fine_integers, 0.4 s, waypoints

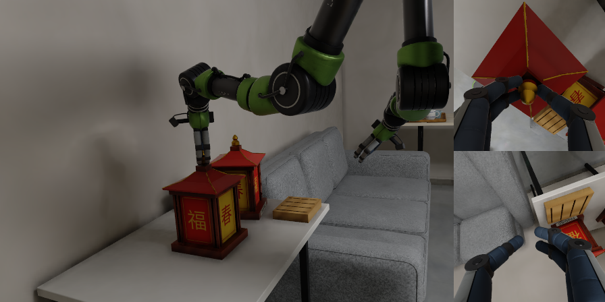R 248 -486 978, 65 -2 -76, 20 97 15, 16, tips 0 -17 145, 12 16 147, -12 16 147. L 621 -35 1066, 0 1 -100, 58 -81 -1, 19, tips 0 18 145, 12 -18 146, -12 -18 146. Base. Camera 36 901 1299, 46 -86 -19, -89 -46 -8
24793,-48613,97764,3115,24171,936,1584,0,-1705,14523,1152,1589,14662,-1152,1591,14660,62058,-3521,106603,-29832,-9531,-38,1929,0,1842,14499,1151,-1836,14606,-1152,-1759,14610,0,0,0

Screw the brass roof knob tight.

24844,-48615,97749,3150,24153,949,1568,0,-1657,14518,1152,1634,14661,-1151,1639,14661,61966,-3344,106603,-30760,6185,9,477,0,1373,14373,1152,-1423,14497,-1151,-1391,14504,27,-6,1
